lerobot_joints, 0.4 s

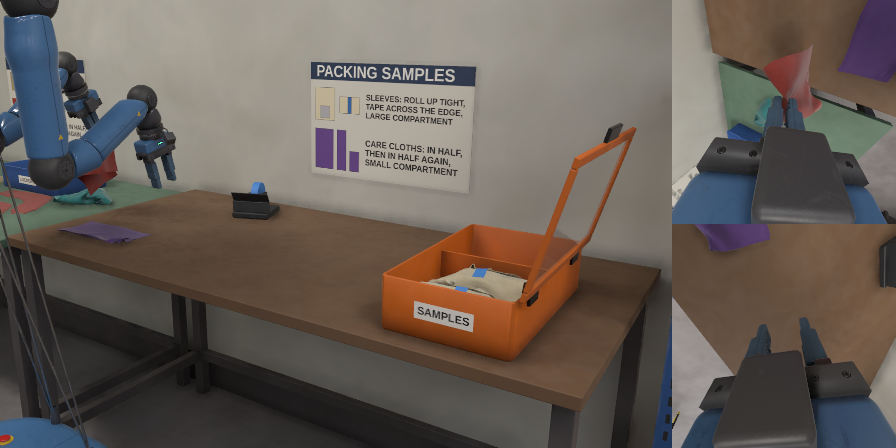R joints -5 -5 125 -2 -107 -86, 433 -191 185, 24 -1 -97, 97 0 24, 43. L joints -3 10 123 -1 -110 -87, 526 199 272, 40 0 -92, -92 -1 -40, 9. Torso joints 792. Base. Camera -802 -1568 560, 80 53 -27, 55 -83 0
{"right_j1.pos": -4.8, "right_j2.pos": -4.5, "right_j3.pos": 125.2, "right_j4.pos": -1.7, "right_j5.pos": -107.0, "right_j6.pos": -85.6, "right_grip.pos": 46, "left_j1.pos": -3.0, "left_j2.pos": 10.2, "left_j3.pos": 123.4, "left_j4.pos": -1.4, "left_j5.pos": -110.0, "left_j6.pos": -87.4, "left_grip.pos": 9, "t1.pos": 792.0, "forward.pos": 0.0, "left.pos": 0.0, "turn_left.pos": 0.0}

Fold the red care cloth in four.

{"right_j1.pos": -4.4, "right_j2.pos": -4.5, "right_j3.pos": 125.1, "right_j4.pos": -1.4, "right_j5.pos": -106.9, "right_j6.pos": -85.8, "right_grip.pos": 46, "left_j1.pos": -3.3, "left_j2.pos": 10.2, "left_j3.pos": 123.4, "left_j4.pos": -1.6, "left_j5.pos": -110.1, "left_j6.pos": -87.2, "left_grip.pos": 5, "t1.pos": 792.0, "forward.pos": -0.5, "left.pos": -67.5, "turn_left.pos": 0.1}
